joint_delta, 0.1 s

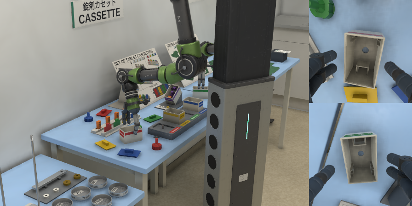R joints 4 17 60 -25 -43 -140, 609 -293 85, 0 1 -100, -85 52 1, 81, tips 0 -50 145, 12 49 147, -12 49 147. L joints 29 -22 100 -14 -105 -28, 249 329 71, 18 1 -98, -98 -2 -18, 75, tips 0 47 146, 12 -45 147, -12 -45 147. Torso joints 829. Base. Camera -1414 1069 860, 83 -43 -35, -46 -89 0

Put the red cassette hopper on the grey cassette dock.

R500500500500500500501t500500500i500501500m500501500 L501509463501527506492t500496500i500505500m500505500 B500500500
